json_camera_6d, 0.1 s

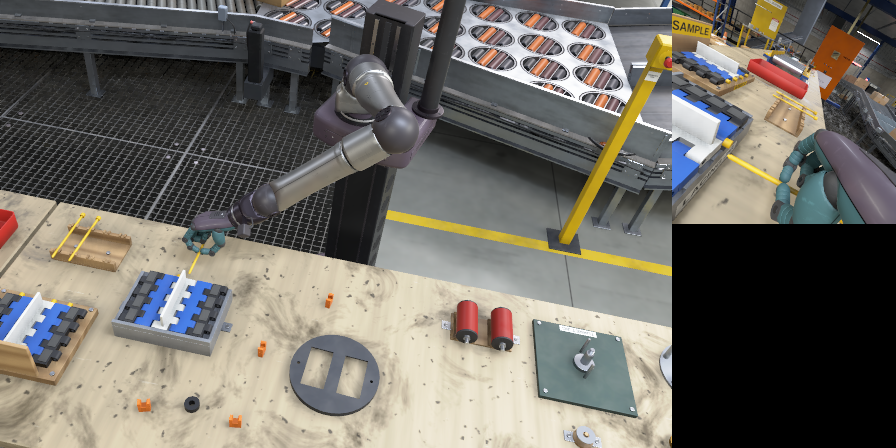R -342 72 1500, -38 78 50, -92 -37 -13, 0, tips 18 36 106, 20 52 108, 7 44 66, -10 41 60, -21 40 54. Base. Camera 1163, 11 -72 -68
{"arm": {"position": [-0.342, 0.072, 1.500], "rotation": [-0.080, 0.511, -0.856, -0.921, -0.367, -0.133], "gripper": 0.000, "thumb": [0.018, 0.036, 0.106], "index": [0.020, 0.052, 0.108], "middle": [0.007, 0.044, 0.066], "ring": [-0.010, 0.041, 0.060], "little": [-0.021, 0.040, 0.054]}, "base": [0.000, 0.000, 0.000]}

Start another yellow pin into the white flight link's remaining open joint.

{"arm": {"position": [-0.326, 0.083, 1.498], "rotation": [-0.081, 0.513, -0.855, -0.922, -0.364, -0.130], "gripper": 0.000, "thumb": [0.018, 0.038, 0.105], "index": [0.020, 0.049, 0.106], "middle": [0.007, 0.044, 0.066], "ring": [-0.010, 0.041, 0.059], "little": [-0.021, 0.040, 0.055]}, "base": [0.000, 0.000, 0.000]}
